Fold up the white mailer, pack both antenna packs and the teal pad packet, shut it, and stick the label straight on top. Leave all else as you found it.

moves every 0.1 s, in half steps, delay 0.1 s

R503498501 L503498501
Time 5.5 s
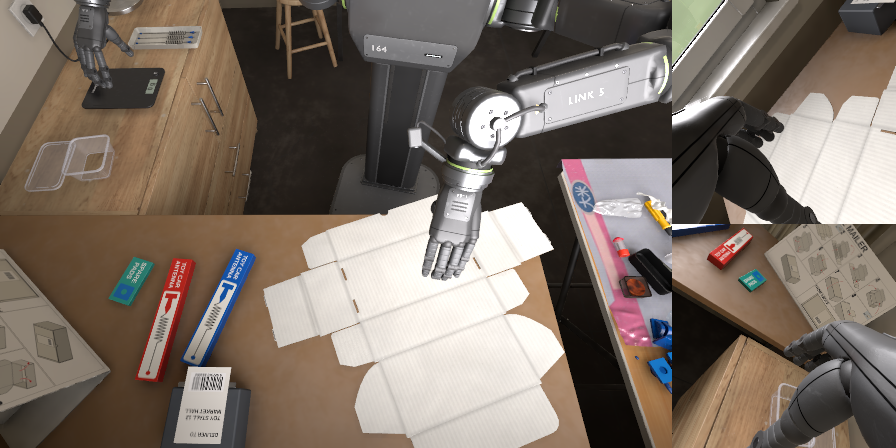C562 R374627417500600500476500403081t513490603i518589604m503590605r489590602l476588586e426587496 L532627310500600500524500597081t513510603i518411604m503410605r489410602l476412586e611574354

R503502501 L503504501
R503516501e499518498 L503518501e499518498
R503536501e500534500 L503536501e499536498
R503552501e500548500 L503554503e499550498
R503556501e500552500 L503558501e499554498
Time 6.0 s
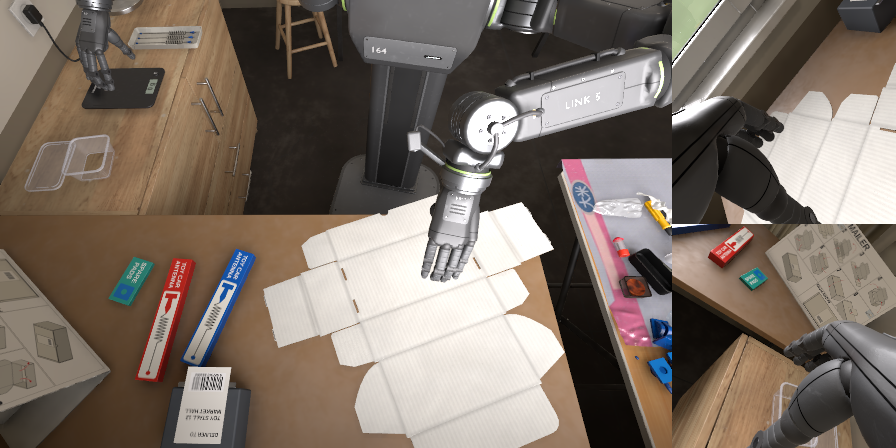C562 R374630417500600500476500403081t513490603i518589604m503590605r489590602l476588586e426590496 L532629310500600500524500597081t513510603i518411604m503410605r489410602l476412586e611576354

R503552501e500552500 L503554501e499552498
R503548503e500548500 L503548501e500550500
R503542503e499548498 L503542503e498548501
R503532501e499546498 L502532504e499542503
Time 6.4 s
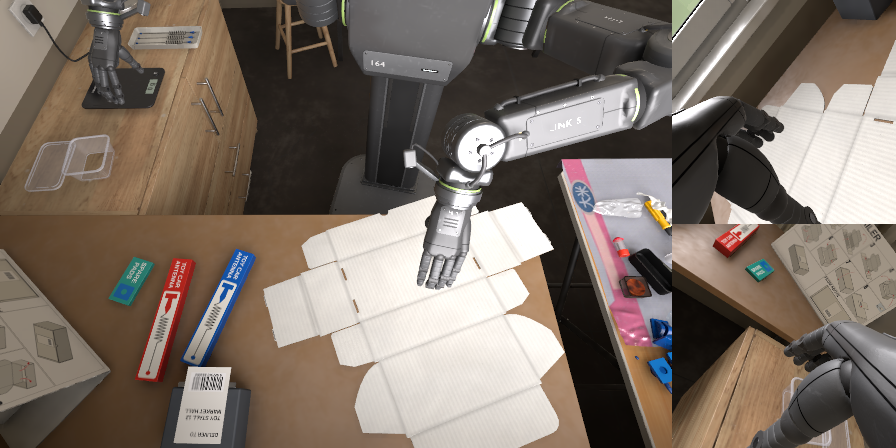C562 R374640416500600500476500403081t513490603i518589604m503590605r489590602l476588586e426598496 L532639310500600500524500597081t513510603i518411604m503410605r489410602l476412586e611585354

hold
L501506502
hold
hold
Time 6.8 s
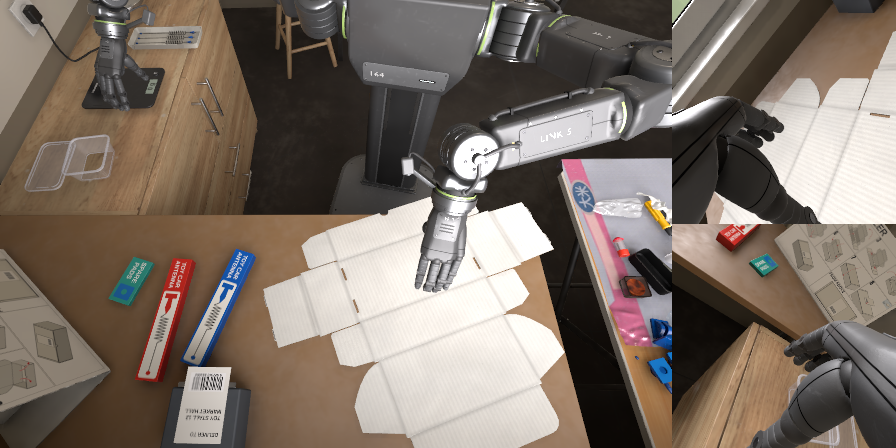C562 R374644416500600500476500403081t513490603i518589604m503590605r489590602l476588586e426604496 L532643310500600500524500597081t513510603i518411604m503410605r489410602l476412586e611590354

B499503498
L503500501 B494512492
B488523485
B485529482
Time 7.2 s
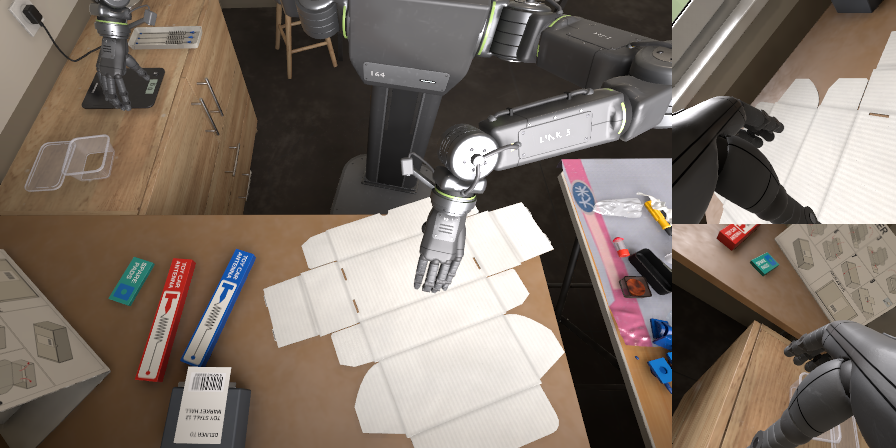C562 R375645418500600500475500403081t513490603i518589604m503590605r489590602l476588586e429604497 L532643310501600500525500597081t513510603i518411604m503410605r489410602l476412586e612590354

R511492506 B487526484
B493514491
hold
hold
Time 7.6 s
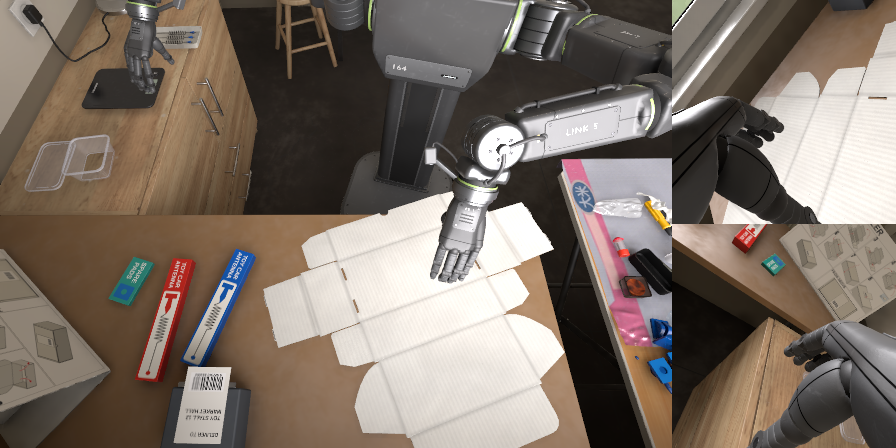C562 R388642429499600500471499404081t513490603i518589604m503590605r489590602l476588586e442604505 L540643314499600500529500596081t513510603i518411604m503410605r489410602l476412586e619590353

hold
hold
hold
hold
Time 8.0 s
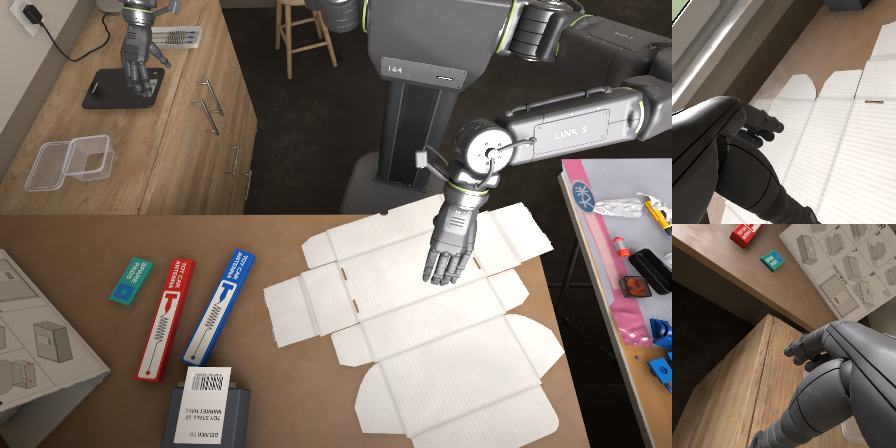C562 R385644428500600500471500404081t513490603i518589604m503590605r489590602l476588586e441604505 L537643313500600500529500596081t513510603i518411604m503410605r489410602l476412586e618590353

hold
hold
hold
hold
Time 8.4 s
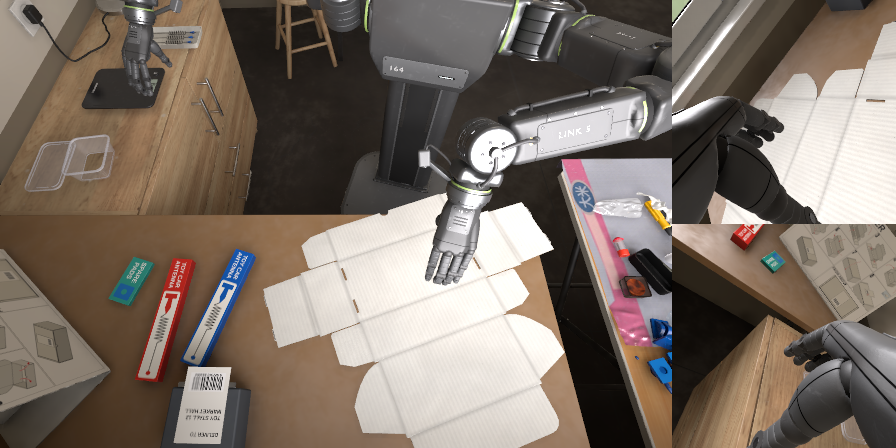C562 R385644428500600500471500404081t513490603i518589604m503590605r489590602l476588586e441604505 L537643313500600500529500596081t513510603i518411604m503410605r489410602l476412586e618590353

hold
Lt512493502i500495498m500498500
Lt538470498i502485492m500488498r499495498l499499499
Lt550445484i503478487m500477493r498486494l497495496
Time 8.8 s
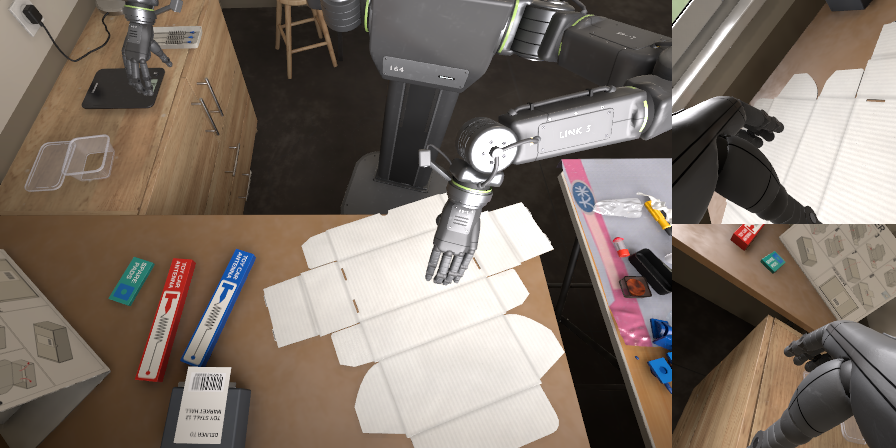C562 R385644428500600500471500404081t513490603i518589604m503590605r489590602l476588586e441604505 L538643314500600500529500596081t515509604i518410604m503410605r489410602l476412586e618590353

Lt534427467i504476482m500469485r497475485l493489491
Lt501431461r497480488l492487489
Lt483454473i502491491m500488491r498484487l493488489
Lm500493493r499491492
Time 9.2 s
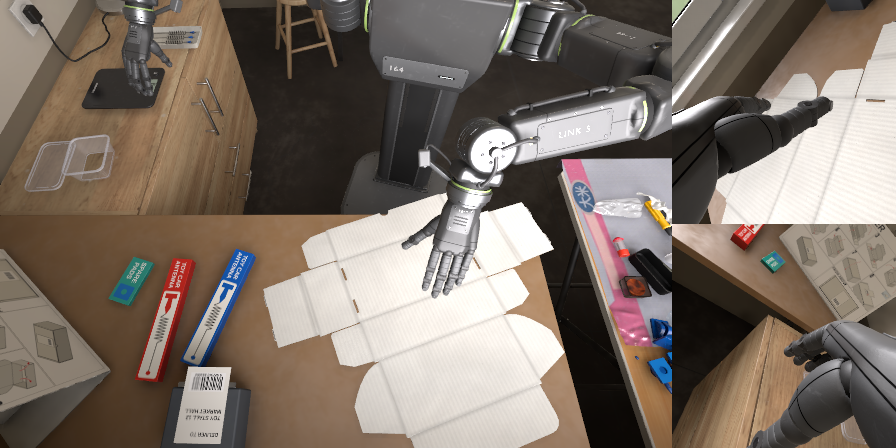C562 R385644428500600500471500404081t513490603i518589604m503590605r489590602l476588586e441604505 L537643314500600500529500596041t566435576i521385588m503378593r487387590l471404580e618590353

hold
Lt495498500i500499499l499498497
Rt512507502i500505498m500502500 Lt497499500l499498497
Rt538530498i502515492m500512498r499506498l499501499
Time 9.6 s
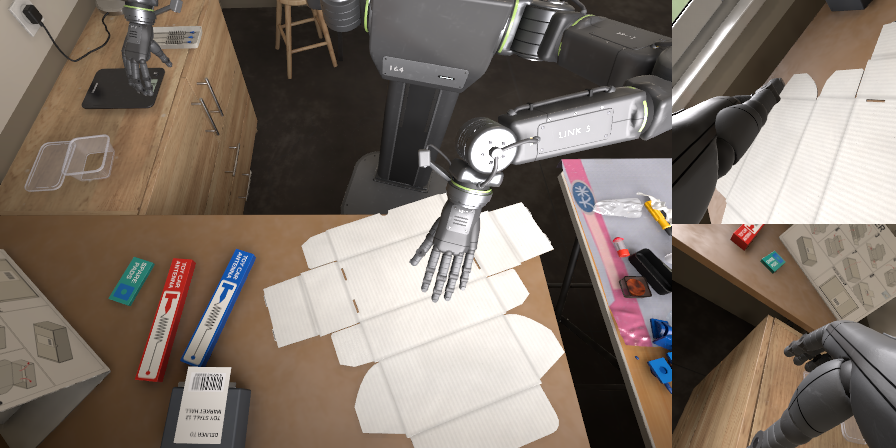C562 R385644428500600500471500404081t513490603i518589604m503590605r489590602l476588586e441604505 L537643314500600500529500596024t548414563i522383586m503372586r485378582l467398574e618590353

Rt550556484i503522487m500523493r498514494l497503498 Lr500500499l500498498
Rt535573467i504524481m500531485r497525485l494509493 Li500500499
Rt501569461i503517486r497520487l492514488 Lr499500500l500498498
Rt482545474i502509491m500512491r498513490l493513487 Ll499499498
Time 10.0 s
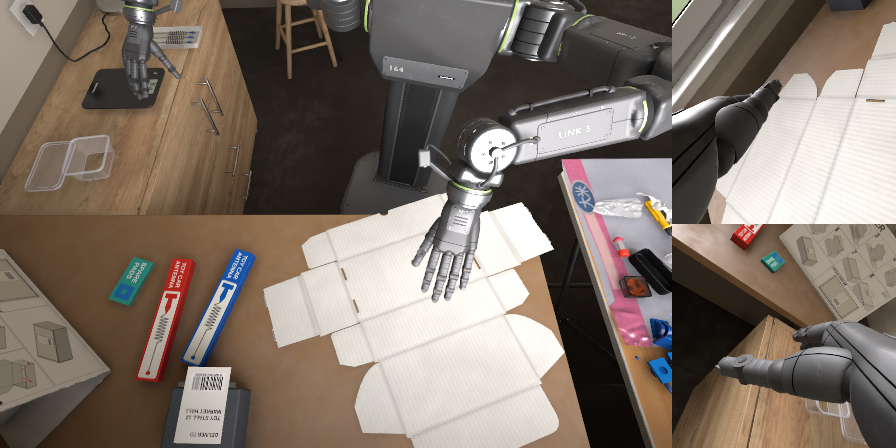C562 R385644428500600500471500404058t566541589i520610592m503613598r488605596l474590585e441604505 L537643314500600500529500596023t546413563i522383586m503372586r485378582l467397572e618590353

Rm500507493r499509492 Li500497496r500500501
Ri500503497r499505495 Li501495494
Rt495503499i500503496r500503497 Ll500499499
R503500497r500501499 Lr500499498
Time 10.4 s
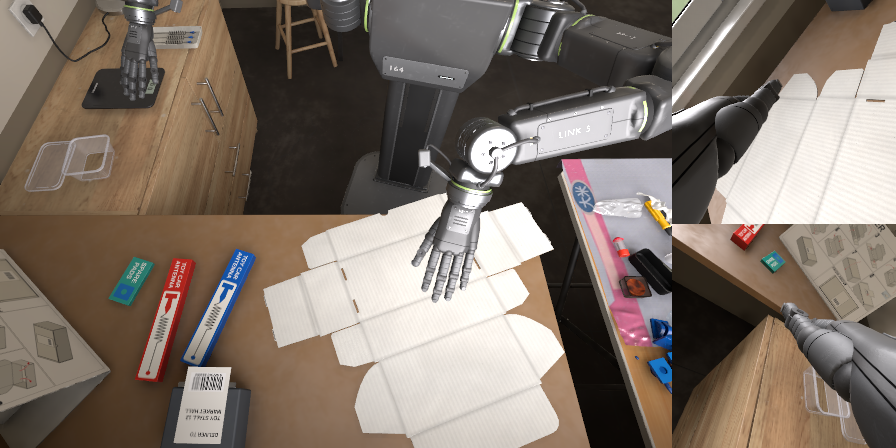C562 R385644428500600500471500404025t549585564i522617585m503628587r485621583l468601575e441604505 L537643314500600500529500596023t546413563i522383586m503372586r485378582l466398573e618590353

R502508484499498498500 Li500497496
R501518462498498494500t499501499 Ll500499498
R502528438498496490500e463524459 Lr500499499
R505540411496494486500e451536443
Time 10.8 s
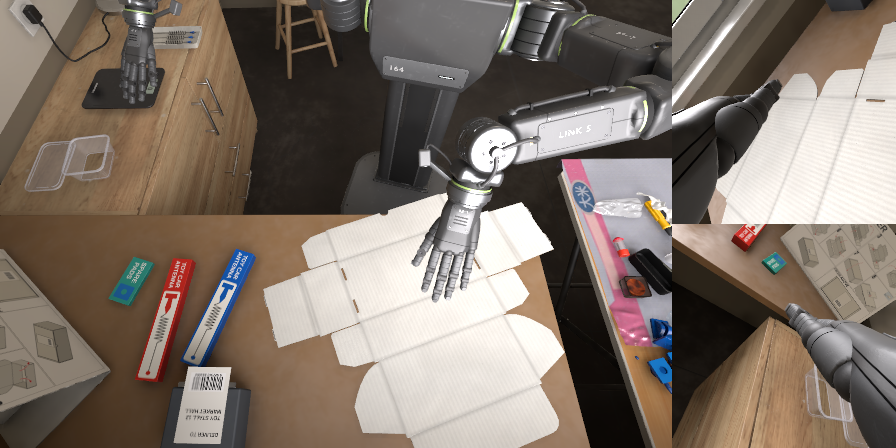C562 R385645426501600500472500404024t547587563i522618585m503628586r485622582l467601575e440604503 L538643314500600500529500596024t546413563i522382584m503372586r485379583l466396572e618590353

R511548384496492485500e443540422 Ll500499499
R522554358497490482500e438540401 Lr500498498
R537558334498488481500e435544380
R555558313500486480500 Ll500499498
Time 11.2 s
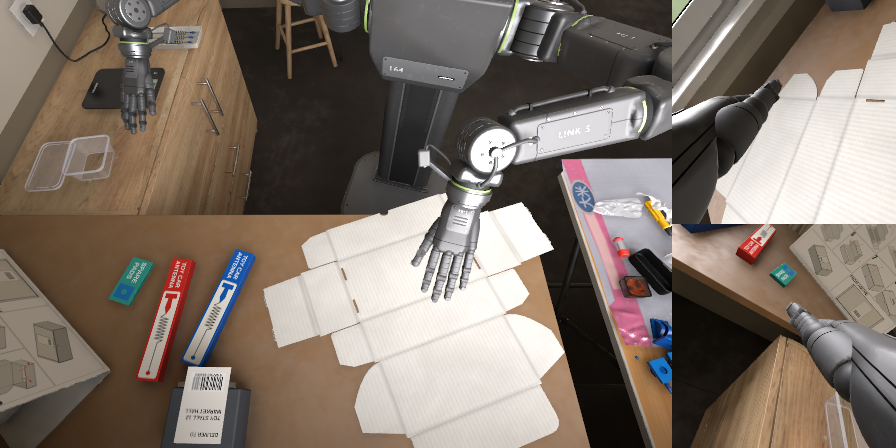C562 R387653408511599498476501403023t547587562i522618585m503628586r485622582l467601574e430611491 L537643314500600500529500596024t546413563i522382584m503372586r485378582l467397572e618591353

R574554296502484484500
R595548285503482488500e466532321 Le497500499
R618540279505480491500e483520309 Ll499499499
R638526279505480496500e504510298
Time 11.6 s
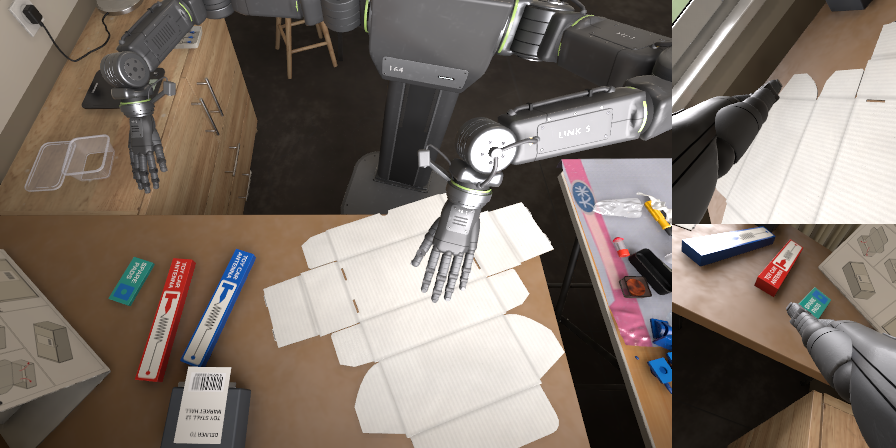C562 R397663374522598501485504401023t547587562i522618585m503628586r485622582l467601574e421618464 L537643313500600500529500596024t546413563i522382584m503372586r485378581l467397572e618590353

R655514288507480501500e527498299
R669504301505480507500e547488306 Li500500499l500499498
R678494317504480514500e568482314
R682484337503480516500e585472328 Li500500499
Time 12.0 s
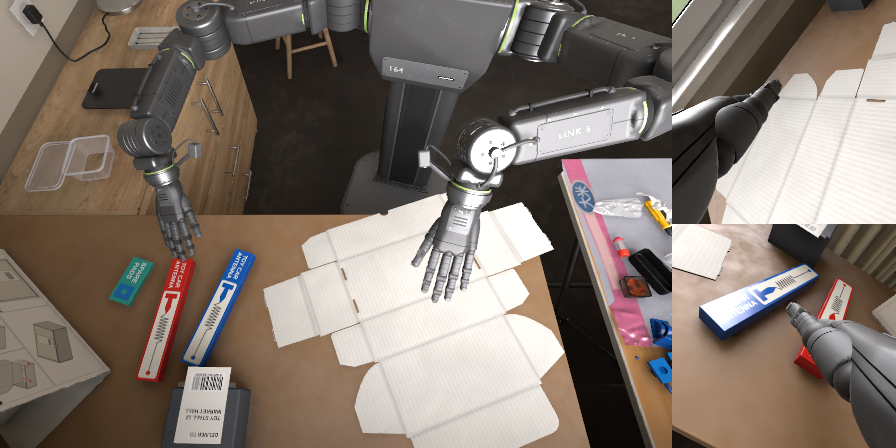C562 R421667338523597509497509400023t547587562i522618585m503628586r485622582l467601574e424618431 L537643313500600500529500596024t546413563i522382584m503372586r485378581l466396571e619590353

R680476357500482520500e595470346 Li500497496l500499499
R674472377498484520500e603464369 Ll500499499
R662470400495486519500e600470389
R644470419493488520500e597470411 Ll500499498
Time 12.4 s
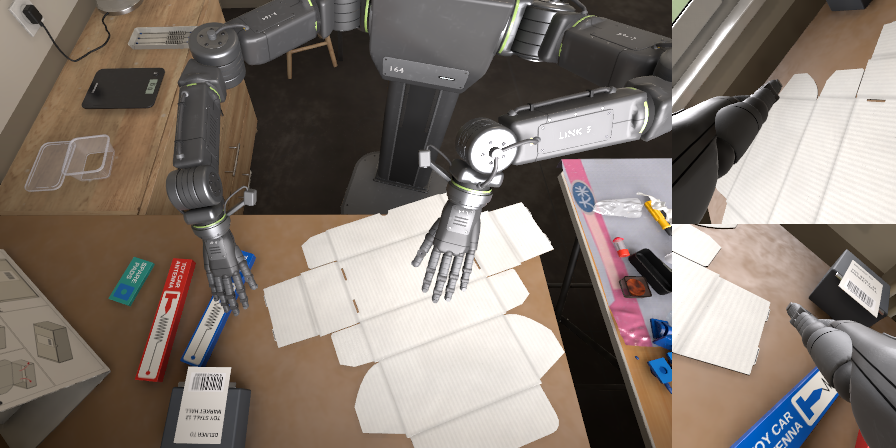C562 R450664312513598513507512401023t547587562i522618585m503628586r485622582l467601574e438613404 L538643313500600500529500596023t546413563i522383585m503372586r485378581l467397572e618590353

R624472438493490518500e586474431
R600476455493492514500e573476447 Li501497496
R574482470496494511500 Ll500499499
R545486483496496506500 Ll500499499
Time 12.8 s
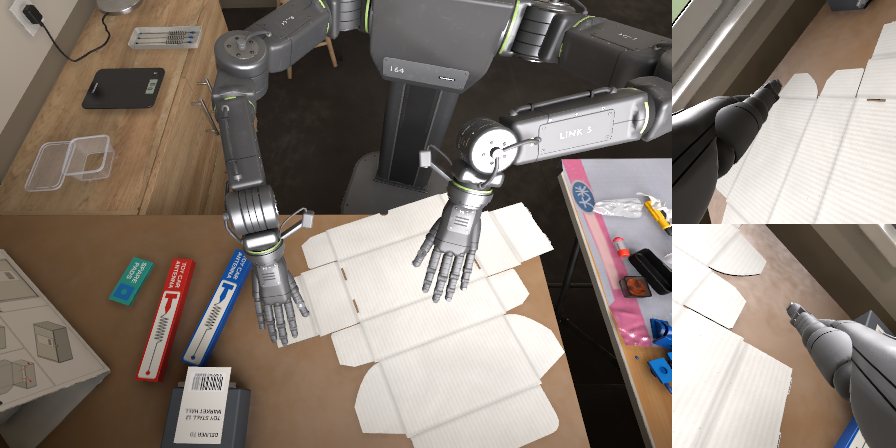C562 R472660299502599510512510401023t547587562i522618585m503628586r485622582l467601574e453608391 L538643313500600500529500596024t546413563i522382585m503372586r485378581l467397572e619590353

R521492493
Ll499499498
hold
hold
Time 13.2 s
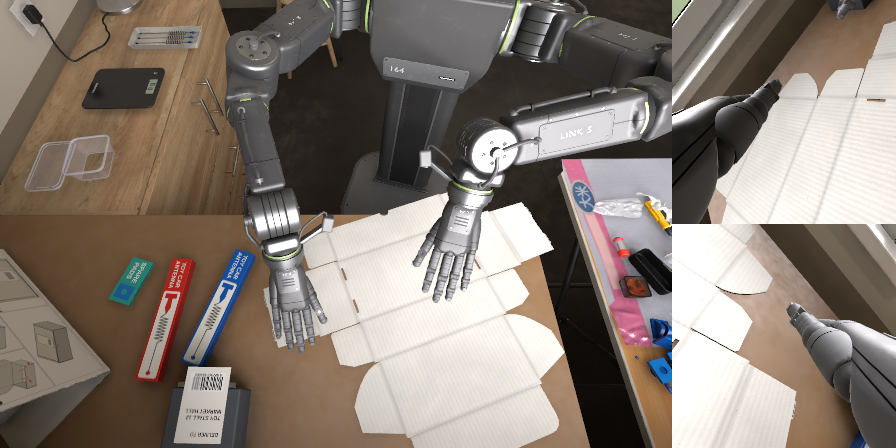C562 R477658297499600509514509401023t547587562i522618585m503628586r485622582l467601574e457607389 L538643313500600500529500596024t546413563i522382584m503372586r485378581l467396571e619590353

Ll500499499
Li500498497l500499499
hold
R501498506 Ll500499499
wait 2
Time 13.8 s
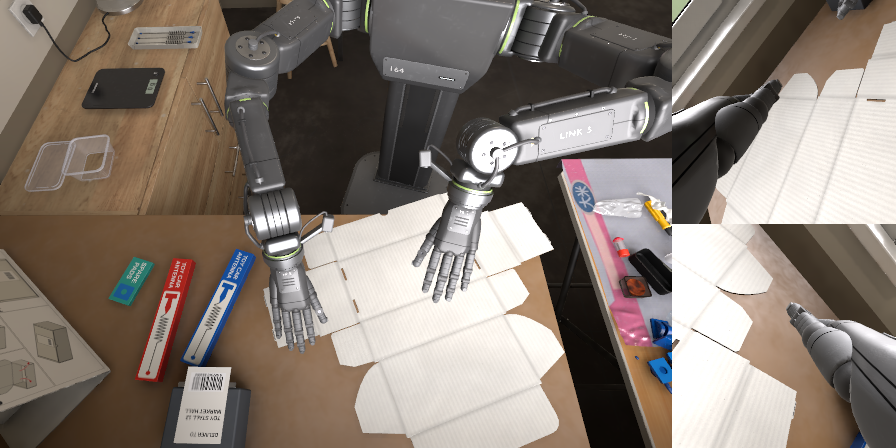C562 R478658297499600509514509401023t547587562i522618585m503628586r485622582l467601574e457607389 L538643313500600500529500596024t546413563i522382584m503372586r485378581l466396571e619590353

hold
L506502504
R501506502 L537514515502502499500
R501514502 L573528527506504498500
R501520502 L603538536507506497500
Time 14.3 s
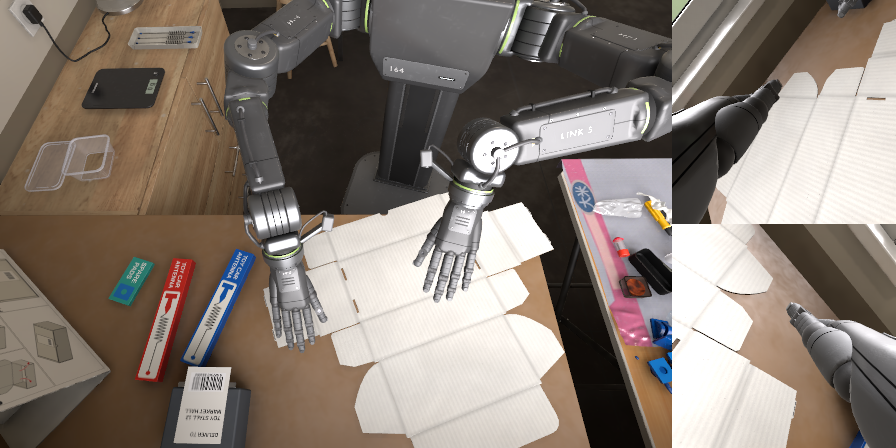C562 R477659297499600509514509401023t547587562i522618585m503629586r485622582l467601574e456607389 L539644314500600500529500596024t546413563i522382584m503372586r485378581l466396570e620591354

R500522500 L613544541507508497500
R498522501 L616546542507508497500e604536549
R498522501 L614546542509508496500e601536557
R498524501 L614544542509506496500
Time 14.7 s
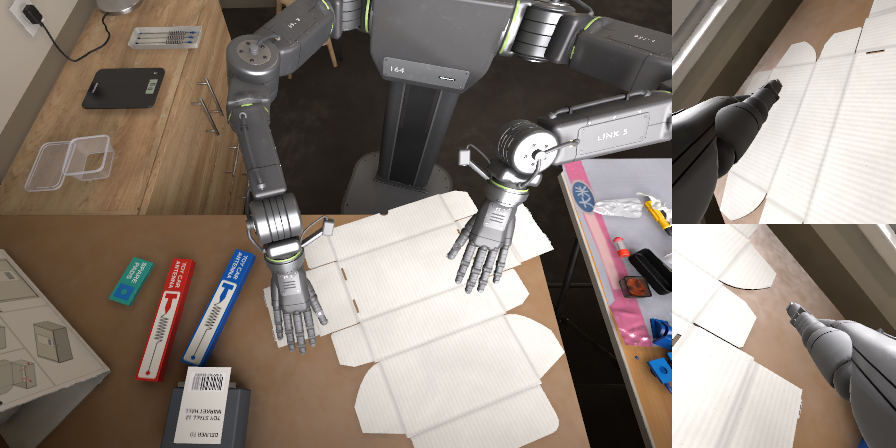C562 R477662297499600509514509401023t547587562i522618585m503628586r485622582l467601574e457609388 L557651320502600504533496594024t546413563i522382584m503372586r485378581l466396570e638596360

R498524501 L614544542509506496500
R498522501 L614544542509506496500
R498522501 L614546542509508496500
R498522501 L614544542509508496500
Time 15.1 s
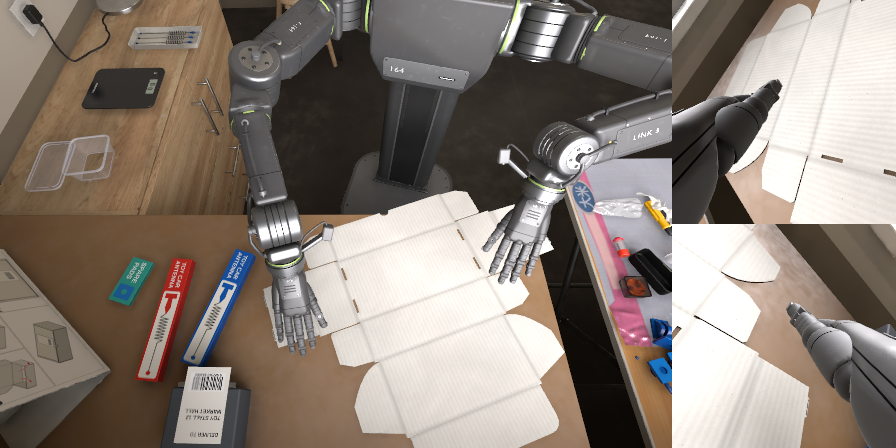C562 R477667296499600509514509401023t547587562i522618585m503628586r485622582l467601574e457611388 L576659327503600508537491593024t546413563i522382584m503372586r485378581l466396570e654604372

R498524501 L613546541509508496500i500500499
R498524501 L613546541509506496500
R498526501 L606546539507506497500i500500499
R497536503 L581552532506506498500i500497496
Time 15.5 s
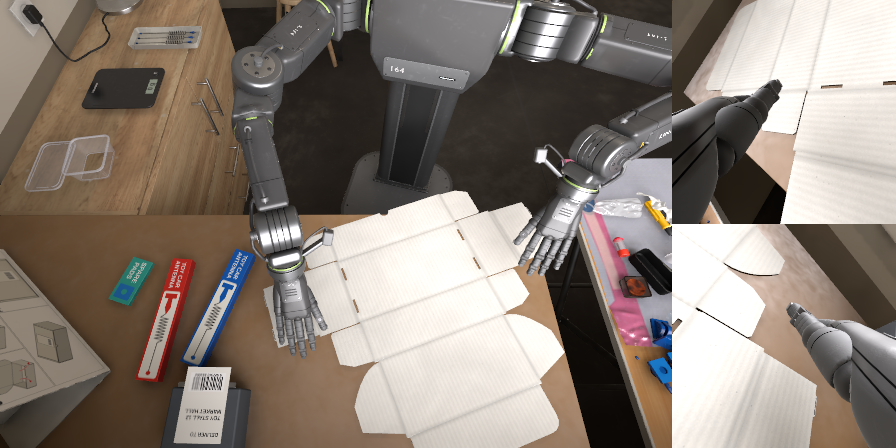C562 R477671296499600509514509401023t547587562i522618585m503628586r485622582l467601574e458614387 L596667333505599513541486590023t546413563i522383586m503372586r485378581l466396570e667615389

R497546503 L553556523
R497548503 L527554512503502497500
R498544501500500500500 L511544504501500497500
R499536503 L501536502
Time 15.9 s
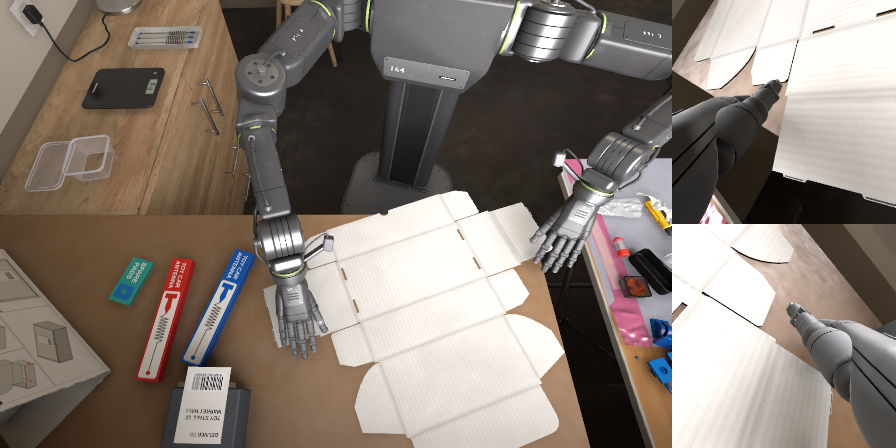C562 R477678296499600509514509401023t547587562i522618585m503628586r485622582l467601574e458618387 L607676337507599515543483589024t546413563i522382585m503372586r485378581l466396570e672621400

R499532503 L499530503
R499520503 L499520503
Ri501503496 L499512503i501497496m501501501
Rm501498503
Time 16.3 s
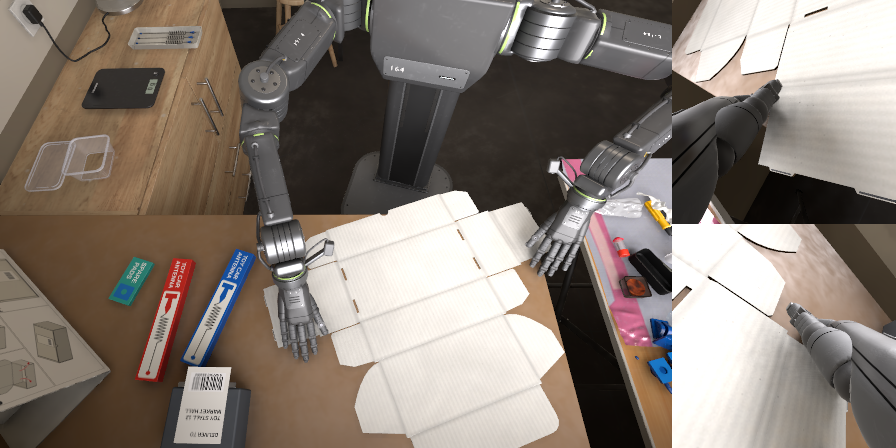C562 R477682296499600508514508401025t547587562i522619584m503630584r485622582l467601574e459621387 L608681338507599514543484589025t546413563i522382584m503369583r485378581l466396570e671621400

Ri501502497 Li501498497m501502503
Ri501502497m501497504 Li501498497m501503504
Ri500502496m501497503 Li501498496m501502503
R499506509i500502496e500490500 L496504506i501498496m501504505
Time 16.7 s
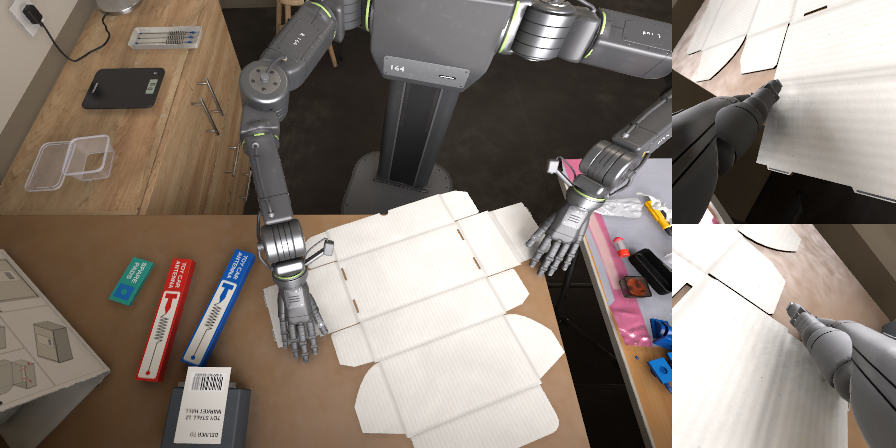C562 R476683296499600506514506401025t547587562i523620583m504631583r485622582l467601574e459621387 L608681338506599513543485589026t546413563i522381583m503369582r485378581l466396570e671621400

R497504523i500502496m500496505r499500499 L493502520i501498496
R492502536i501501496 L490500533i501498496m502505506
R486502549 L488500542i501498496
R483498562 L490500542504504498500i501499496
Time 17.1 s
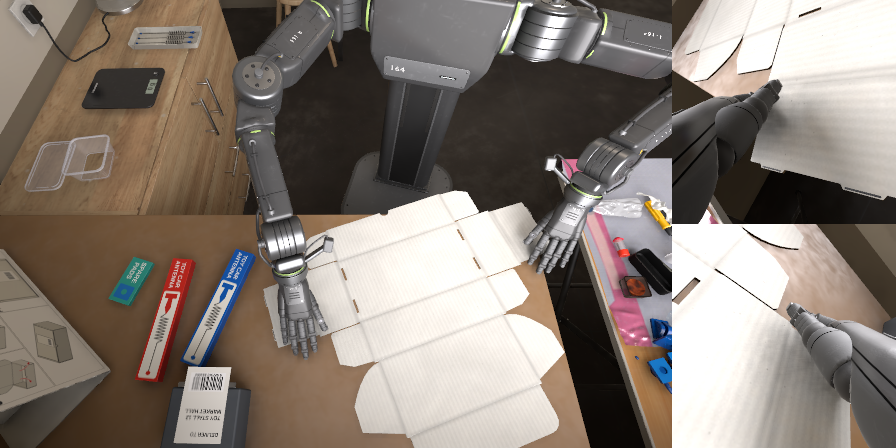C562 R476683299499600507514507401027t547587562i523621580m504633580r485623580l467601574e456619388 L607682340506599514542485589027t546413563i522380582m502368581r485378581l466396570e672621401

R482498575507500501500i500499501m500493508r500499501 L496500530504510498500i501499495m503507508
R480498585509500501500m500493509l499502498 L502500519504516498500i500500499m503507509
R479498592511500500500i499499503m500492509 L507500510504518498500i500500501m503508509
R478498596511500500500i499499503r501499501e444476557 L508502508504520498500i500499501m503509510
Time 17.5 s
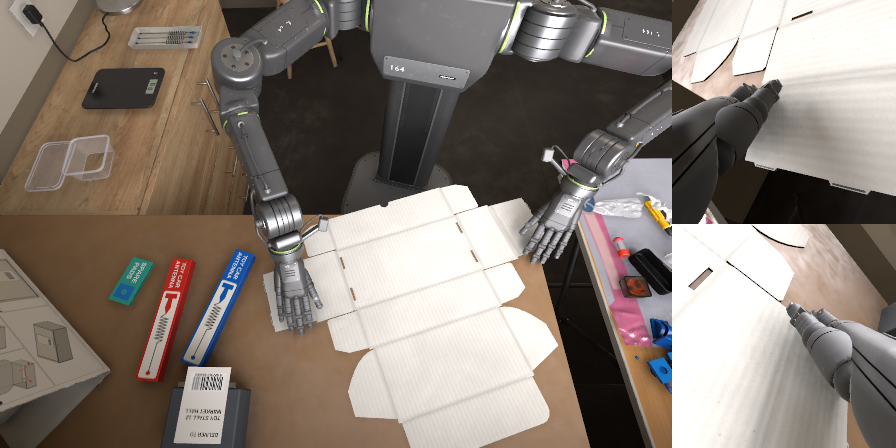C562 R473683310498600508514509401026t547587562i523620580m504632582r485622580l467602573e446615395 L607681345507599514547485587027t546413563i523378579m503368582r485378581l466396570e673622405

R479498598511500500500i500499502r501501500l500502498e450472556 L509502507504520498500i499501502
R479500598512500502500i500500501m500492509r500500501 L509502507504520498500m504509510
R479500598512500502500m500491509r500499501 L509502507504520498500
R479500598512500502500i500499500m500490510 L509502507504520498500m504510510
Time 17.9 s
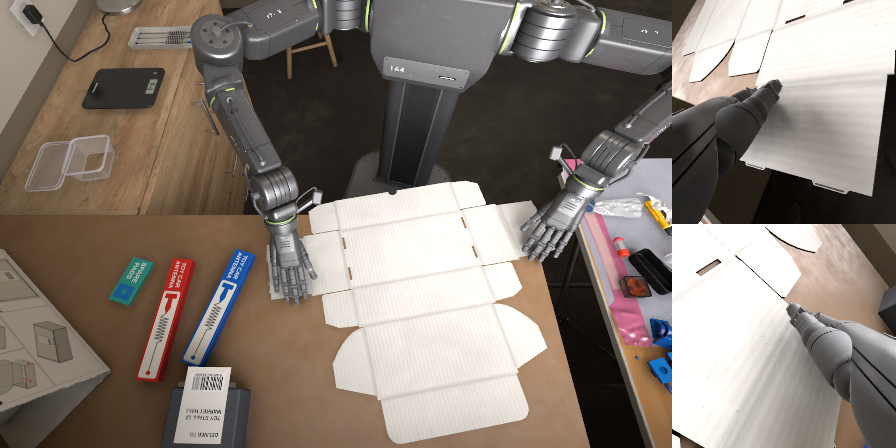C562 R470682326498599511514512402026t547587562i523621581m504631583r485623581l467604571e437610406 L608681345509599513556485581027t546413563i522379580m503369583r485378581l466396570e673623407

R479500598511500500500 L509504507504520498500i500501501
R481502589511500500500m499490510 L508504514504516498500m505510510
R487504575r500499501 L504504524504512498500m505510510
R494486553r500500501 L501486522
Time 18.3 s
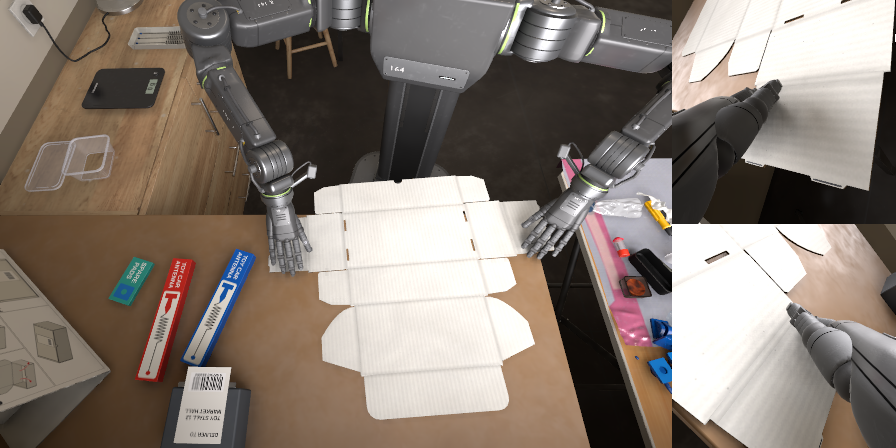C562 R467681341497599514515514402024t547587562i523620583m504629585r485622582l467604571e429609418 L610681346510599511564485575026t546413563i522379581m503370584r485378581l466396570e674623410

R501456528507496501500i500501498 L501456502504506498500m504511510
R513446520504488500500i500502497m500491508e497472514 L503446477501508502500m503509509
R531458530501476497500m500500501r500500499 L504462455497514508500m500501501
R542482547498466496500m500506495r500501498 L505488441493518514500m497493494
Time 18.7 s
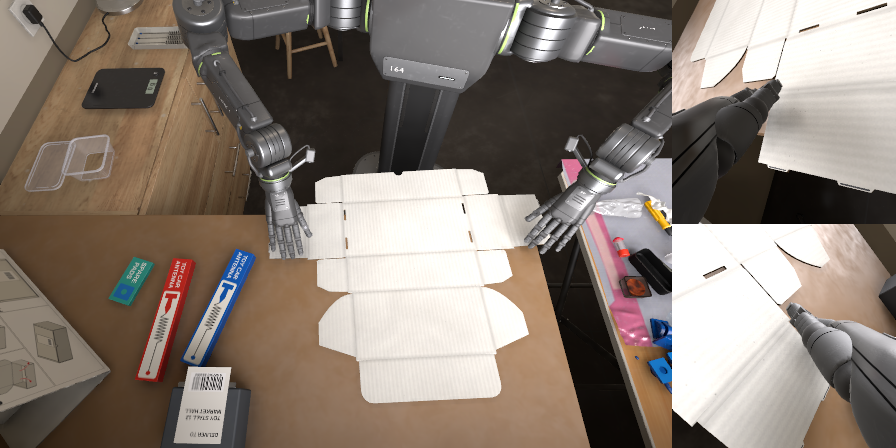C562 R468675346497599516518516403019t547587562i522619584m503620594r485622582l467604571e427607423 L610675345510599511567485572021t546413563i522380581m507380594r485378581l466396570e674623411

R549498559496460495500m500508493r500500499 L505506435489520516500m497492493
R551504563495458493500 L506514432486520519500m497494494
R552506565495456493500m500503497 L506516432486520519500
R554508564495456493500 L508518431486520519500
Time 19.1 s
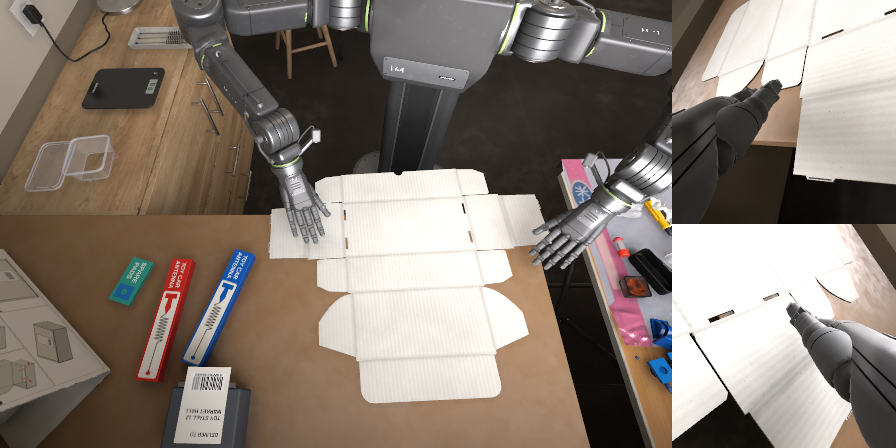C562 R476674355496599512540513409024t547587562i522619583m503629586r485622581l467604571e425607428 L611676334501600505577496564025t546413563i522380581m504372587r485378581l466396570e673621405

R554508564495456493500e491506524 L508518431486520517500m500501500
R552508565495456493500 L508518431486520517500
R552508565495456493500 L506518432486520519500m500497496
R553508567496456495500 L506518432486520519500
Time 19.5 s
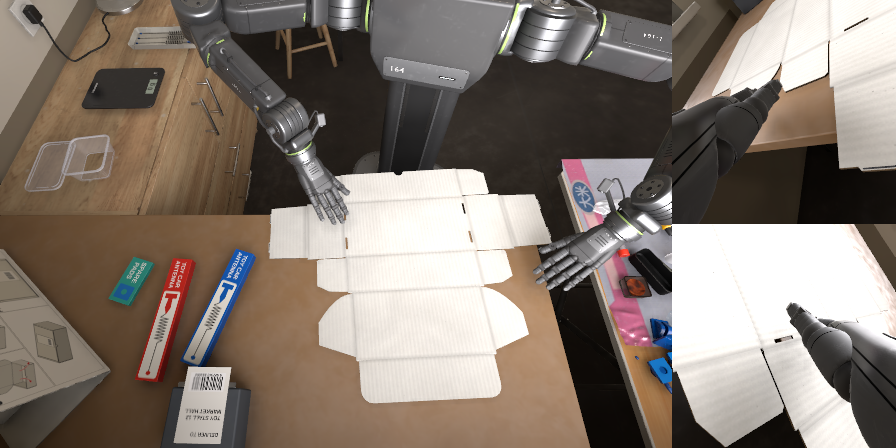C562 R485675365496600508563509422024t546587562i522619583m503629586r485622581l467604571e424608432 L612679322490600499584509554023t546413563i522380581m503376591r485378581l466396570e671620397

R553508567495456493500 L508518431486520517500
R553508567495458493500 L508518431486520517500
R552508565495458493500 L505516430486520517500
R552508565495456493500e500504496 L503516431485520520500m500501500e458524433
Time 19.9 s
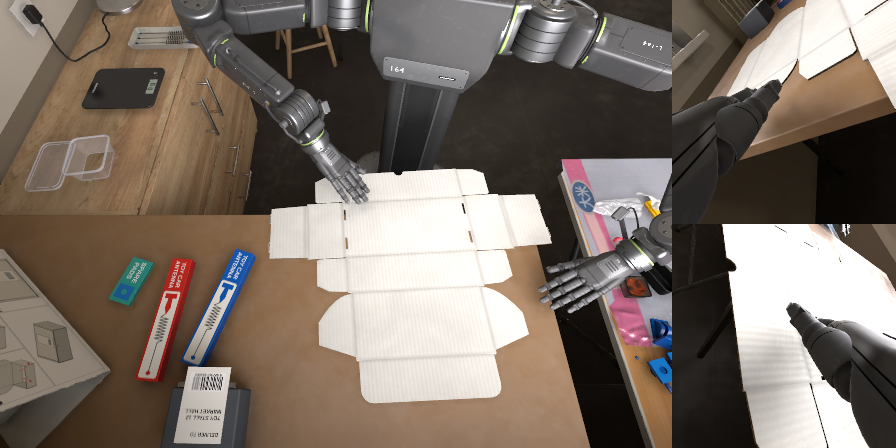C562 R494677376497600504580504440024t546587562i522619583m503629586r485622581l467604571e423610435 L612683310479598494588521542024t546413563i522380581m503374589r485378581l466396570e666618387

R552508565493456494500 L503516431485520520500m500498497e453538435
R543506554496464495500 L502516445487516516500m500497496e457542446
R528504536497478497500 L501510467
hold
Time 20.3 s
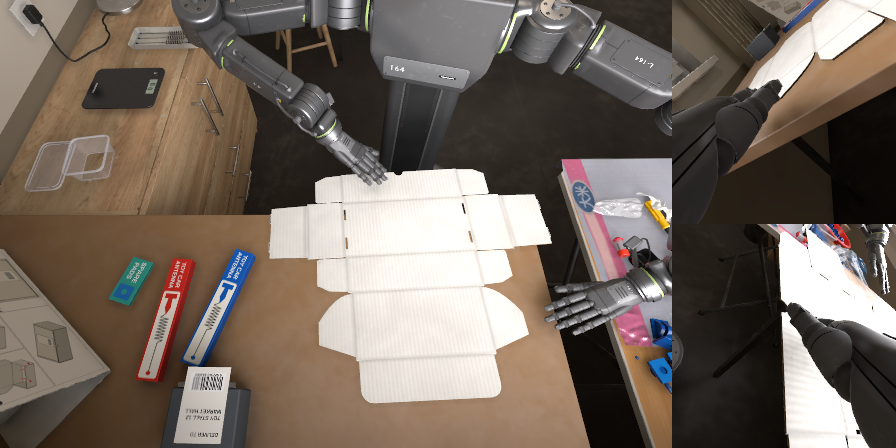C562 R502678385499600500592501461024t547587562i522619583m503629586r485622581l467604571e423611434 L613685298468594490589534530024t546413563i522380581m503374590r485378581l466396570e658623376

hold
hold
hold
R498500501
hold
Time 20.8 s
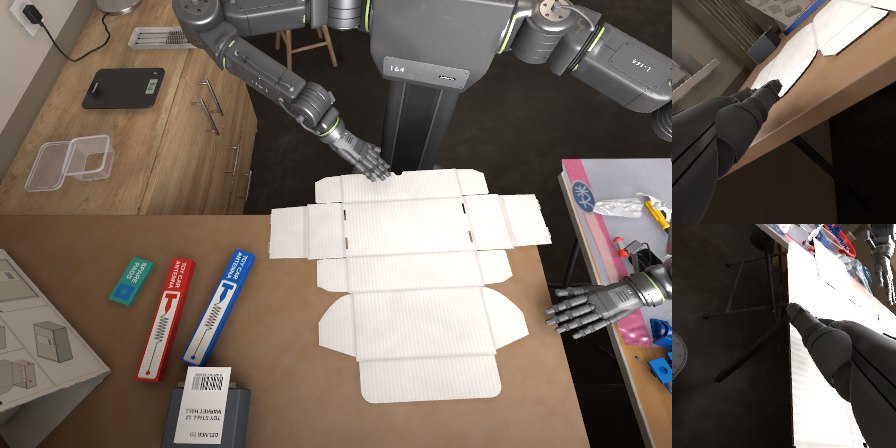C562 R503678387500600500593500463024t547587562i522619583m503629586r485622581l467604571e423611434 L613686297467594489589535530024t546413563i522380581m503374589r485378581l466396570e657624374

hold
L500496504
Lm500501500
Lm500497496
hold
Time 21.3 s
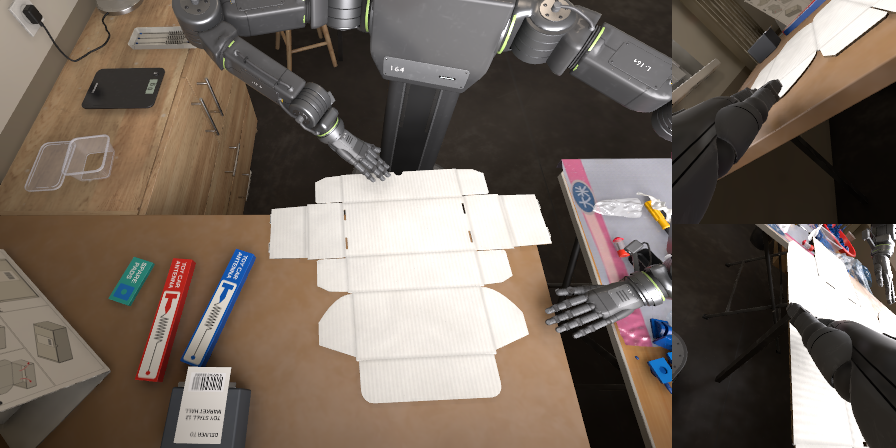C562 R503678386500600500593500463024t547587562i522619583m503629586r485622581l467604571e423611434 L613685298467594489589534530023t546413563i522380581m503375591r485378581l466396570e657624374

hold
R496516506 L493508503m500497496
R493530509 L487518506
R493536509 L481526506m500501500
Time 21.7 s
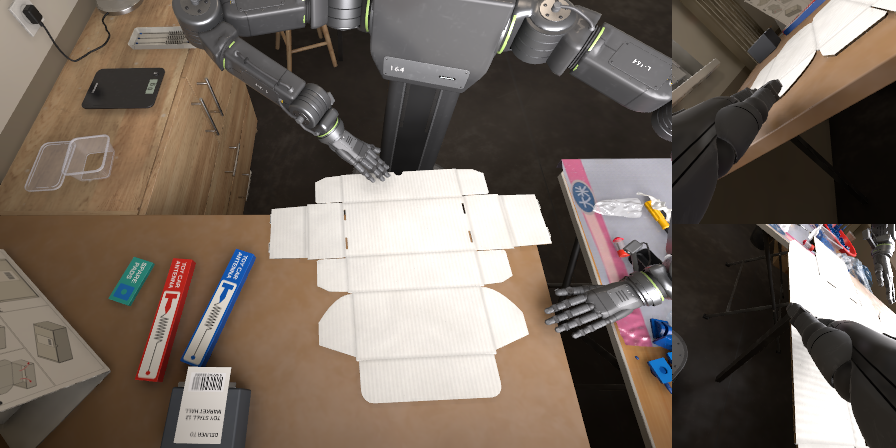C562 R503680387500600500593500463024t546587562i522619583m503629586r485622581l467604571e423612434 L612686298467594489589534530024t546413563i522380581m503374589r485378581l466396570e657624374

R495532509 L481526506m500497497
R498528505 L487516506
R500526504m501498502
R500526504 Lm500500499
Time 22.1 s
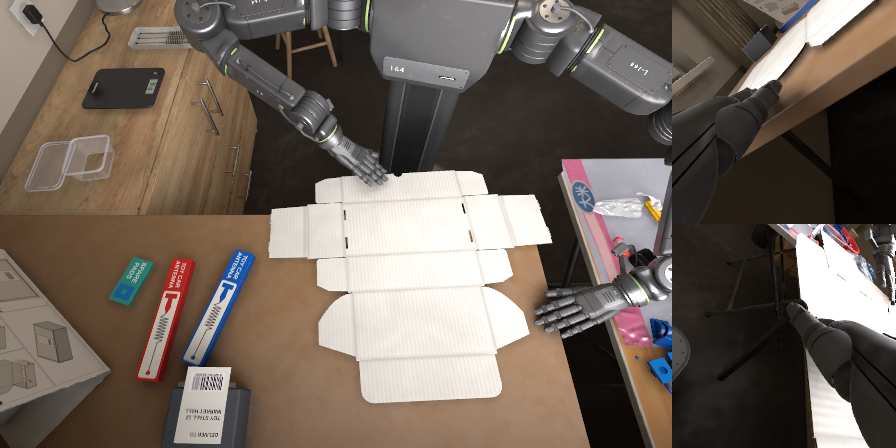C562 R502685388500600500593500463024t546587562i522619583m503630585r485622581l467604571e423615434 L610690298467594489589534530025t546413563i522380581m503372587r485378581l466396570e656626373

R500524504m501498502 L496498502m500500499e498510496
R499516503m501499500 L478498499m500500499e495512493
Rm501500499 L456498499e492516492
Rm501500500 L441498499m500497497e490516491
